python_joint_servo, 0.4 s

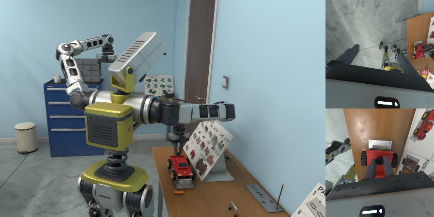R joints 85 49 -110 117 -104 71 -154, 362 -187 105, 0 0 -100, 71 -70 0, 22. L joints -23 140 40 79 134 -103 22, 421 312 518, 0 0 -100, 0 -100 0, 110. Torso joints 465. Base. Camera -852 -499 721, 91 31 -27, 34 -94 4
right.servo_j([1.487, 0.861, -1.923, 2.051, -1.824, 1.231, -2.692])
right.gripper.move(0.022)
left.servo_j([-0.402, 2.450, 0.702, 1.374, 2.340, -1.789, 0.382])
left.gripper.move(0.110)
torso.move(0.465)
base.move(0.000, 0.000, 0.000)

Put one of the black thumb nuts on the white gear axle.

right.servo_j([1.479, 0.862, -1.927, 2.047, -1.831, 1.224, -2.694])
right.gripper.move(0.000)
